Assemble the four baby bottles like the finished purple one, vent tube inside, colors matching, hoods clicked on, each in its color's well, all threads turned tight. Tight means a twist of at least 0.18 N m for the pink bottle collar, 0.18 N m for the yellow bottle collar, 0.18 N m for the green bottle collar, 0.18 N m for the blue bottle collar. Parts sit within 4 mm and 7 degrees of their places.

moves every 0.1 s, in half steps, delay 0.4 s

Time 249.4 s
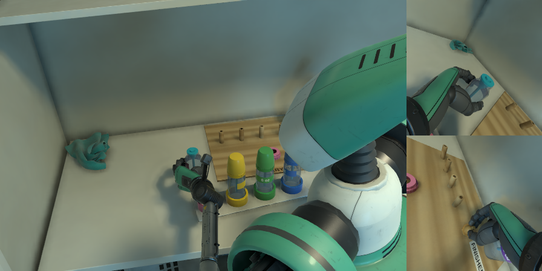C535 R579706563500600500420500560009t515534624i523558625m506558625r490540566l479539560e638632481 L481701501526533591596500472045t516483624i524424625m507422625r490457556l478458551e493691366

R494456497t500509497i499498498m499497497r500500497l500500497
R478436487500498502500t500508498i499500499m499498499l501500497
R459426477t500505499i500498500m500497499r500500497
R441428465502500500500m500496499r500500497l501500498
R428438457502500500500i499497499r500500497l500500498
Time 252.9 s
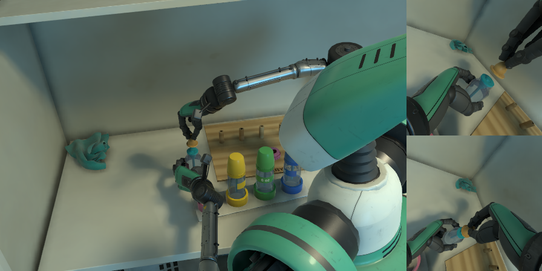C535 R480671499495599509418491556002t516536625i524551625m507555626r490542558l478541553e587617495 L481701501527533591596500472045t515483624i524424625m507422625r490457556l478458551e492690366

R499524504502500502500
R498530502t500504499i499500500m499496498
R498528502t500501499i499500500m500499499
R498520502t500499500i500501500m500501500
R500512502t500499500i501501500m500502500
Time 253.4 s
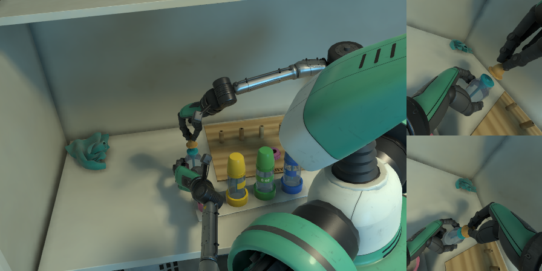C535 R479673500494599510418489556002t516536625i524551625m507555626r490542558l478541553e587616495 L481701501527533591596500472045t515483624i524424625m507422625r490457556l478458551e492690366

Rt500498500i501502500m500502500
Rt500497500i500503500m500502500
Rt500494500i500508500m500506500r500500501l500500501
Rt500494500i500510500m500507500r500500503l500500502
R498494502t500499500i500506500m500503499r500501504l501498505
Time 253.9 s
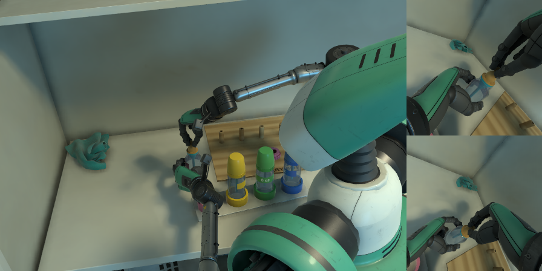C535 R479678500493599510418489556005t516535625i524553625m506557626r490542558l478541553e586619495 L481701501527533591596500472045t515483624i524424625m507422625r490457556l478458551e492690366

R500478502t500495500i500508500m500505499r500498505
R509470505t500491500i500511500m500510500l500499502
R530478512498502498500t500485500i500515500m500515500r500498503l500500502
R552494523t500483500i500517500m500517500r500500502
R575512530496504499500t500484500i500516500m500516500
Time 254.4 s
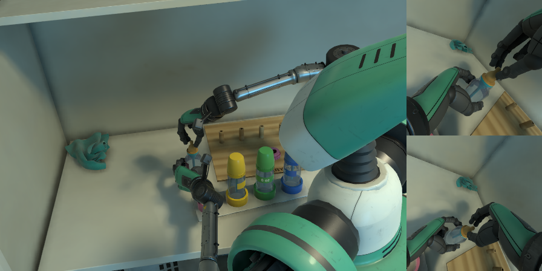C535 R479677500493599510418489556018t515530625i524562625m506563625r490542562l478540556e587619495 L481701501527533591596500472045t515483624i524424625m507422625r490457556l478458551e492690366

R590528537496504497500r500500501
R594536538496504497500e587518490
R594538536496504497500
R594540536496506497500
R594546536496506497500
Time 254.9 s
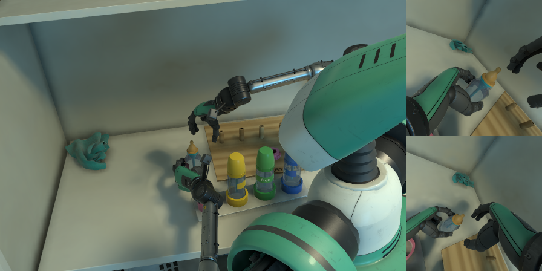C535 R492675504495599508419491558062t515509625i524586625m507586625r490541566l478540559e598619495 L481701501527533591596500472045t515483624i524424625m507422625r490457556l478458551e492690366

R592548536496504497500
R592548536496504497500
R589548535494504497500
R587550535496506497500
R583552533496506497500
